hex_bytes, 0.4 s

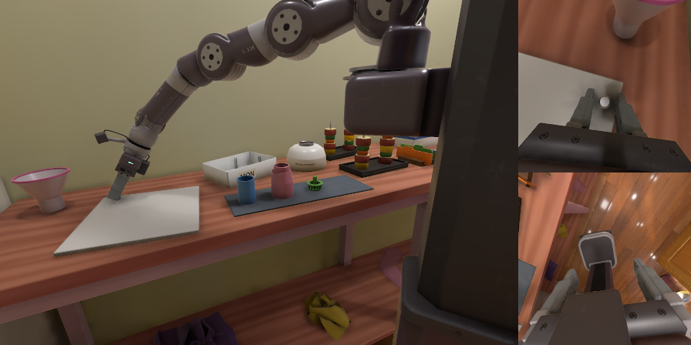R 623 33 551, 0 100 0, 87 0 -49, 94. L -414 249 644, -52 83 -18, -33 0 94, 35. Base. Camera 1141, -2 31 95, 100 5 0

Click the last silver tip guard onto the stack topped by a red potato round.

8008008008008008000008038037FA7FA7E37FEFEF800800800
